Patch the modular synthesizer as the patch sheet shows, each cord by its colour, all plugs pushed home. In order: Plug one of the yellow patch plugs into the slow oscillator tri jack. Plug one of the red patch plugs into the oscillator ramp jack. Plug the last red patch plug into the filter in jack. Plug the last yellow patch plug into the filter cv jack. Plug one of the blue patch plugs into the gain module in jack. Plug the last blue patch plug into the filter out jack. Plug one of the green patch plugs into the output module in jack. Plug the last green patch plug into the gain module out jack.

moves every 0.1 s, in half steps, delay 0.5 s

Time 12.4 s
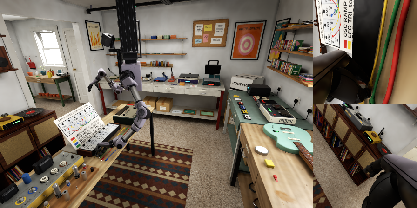C522 R320625669500600500401500489096t515488623i526605624m505606625r484606622l460602603e379638712 L374709496446561442584533457000t512462624i521444627m505457566r488459559l473462554e474627515

L475498515507482512500l500499500
L486504505502492506500t502493498i499507498
Lt502494499i500505499m500500501r500500501l500500501
Li500505498
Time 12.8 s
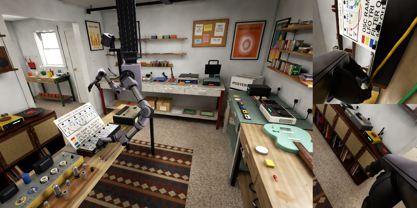C522 R320625669500600500401500489096t515488623i526605624m505606625r484606622l460602603e379638712 L375698500448558437583552479000t512463624i521445626m505456565r488458558l473461553e480629522

Lm500500502r500500502
L500500502l500501501
hold
L498502500
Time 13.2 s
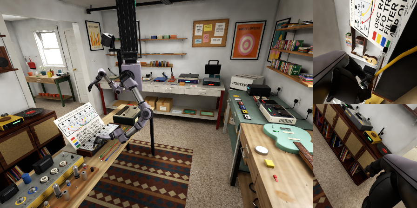C522 R320625669500600500401500489096t515488623i526605624m505606625r484606622l460602603e379638712 L370696503452556433578562496000t512463624i521445626m505456565r488458558l472460553e478637532

L494508500
L492512502
L492512504
L494510502t502495498m500500501r500501501l500500501
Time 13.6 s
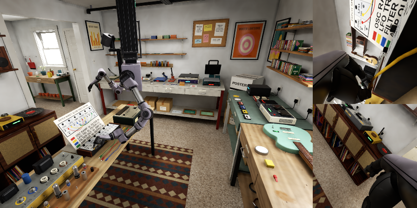C522 R320625669500600500401500489096t515488623i526605624m505606625r484606622l460602603e379638712 L370696503452556433578562495000t512463625i521445626m505456567r488458560l473461554e478637532

hold
Lt504496499i500505499
Lm500500501
Lr500500501
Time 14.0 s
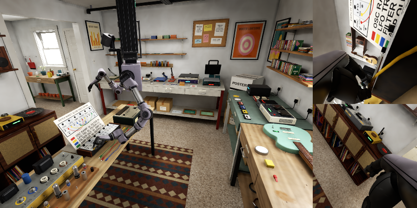C522 R320625669500600500401500489096t515488623i526605624m505606625r484606622l460602603e379638712 L369697503452556433578562496000t512463625i521445626m505456567r488458560l473462554e477638533

Ll500500501
L502498500502500500500t504493498i500507497m500500501
L506484500506498500500t505486495i499514494
L508472502514492503500t505478491i498521490m500500498r500499498l500499498
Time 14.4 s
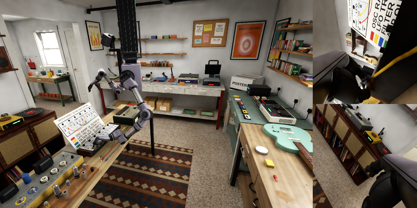C522 R320625669500600500401500489096t515488623i526605624m505606625r484606622l460602603e379638712 L368698504452556432578562495000t510462624i521444626m505456568r489459561l473462555e476639534

L504468506530486505500t504482493i499517493m500500497r500500497
L497472512542480508500t504489497i499511496m500500497r500500497
L495476512544476508500t506490497i499511496m500500497r500499497l500499498
L495480514546476508500t507489497i499513495m500500497
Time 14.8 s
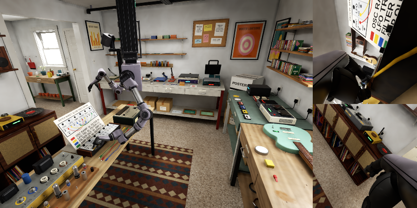C522 R320625669500600500401500489096t515488623i526605624m505606625r484606622l460602603e379638712 L368698504452556433578562496000t512462624i521444627m505456569r489459562l473462556e476639533

L495482514548476510500t507486495i499515494r500499498l500499498
L495484512548476510500t506483494i498518493m500499498l500500498
L495484512546476510500t505489497i499512496r500499499
L495486512546476508500t506487496i499514495l500500499
